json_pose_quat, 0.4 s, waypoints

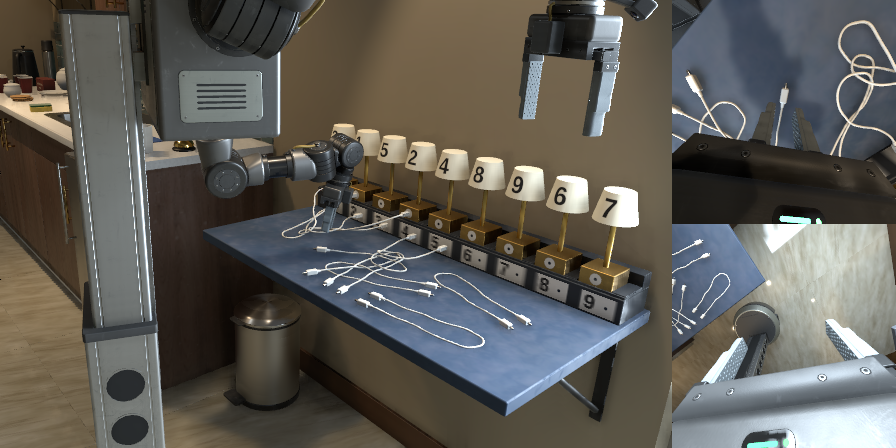R 418 -435 492, 0 0 -100, 0 -100 0, 110. L 412 364 77, -16 10 -98, 55 84 0, 25. Base. Camera -110 -1039 604, 34 88 -33, 94 -35 3
{"right": {"position": [0.418, -0.435, 0.492], "rotation": [0.000, -1.000, 0.000, 0.000], "gripper": 0.110}, "left": {"position": [0.412, 0.364, 0.077], "rotation": [0.091, -0.284, -0.954, -0.028], "gripper": 0.025}, "base": [0.000, 0.000, 0.000]}

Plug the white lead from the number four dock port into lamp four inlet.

{"right": {"position": [0.417, -0.434, 0.492]}, "left": {"position": [0.406, 0.366, 0.017], "rotation": [0.226, -0.258, -0.937, -0.062]}}
